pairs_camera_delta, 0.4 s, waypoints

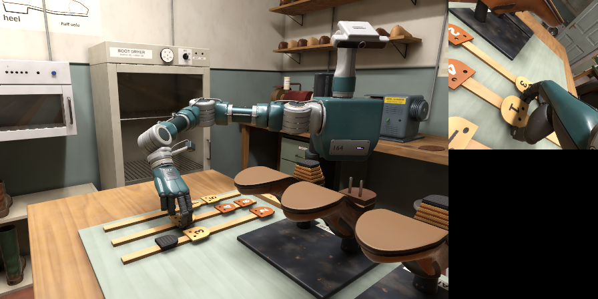R -122 182 767, -1 98 22, 57 18 -80, 53, tips 15 13 125, 24 81 125, 7 81 126, -10 40 60, -21 40 54. Base. Camera 1208, 1 -97 -23

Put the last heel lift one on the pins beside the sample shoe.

position x=+22 y=-55 z=-15 grip=-15 thumb thumb_x=+0 thumb_y=+7 thumb_z=-1 index index_x=+0 index_y=-2 index_z=+0 middle middle_x=+0 middle_y=-5 middle_z=-1 ring ring_x=+0 ring_y=+1 ring_z=-3 little little_x=+0 little_y=+1 little_z=-1 | base forward=+0 left=+0 turn_left=+0.0
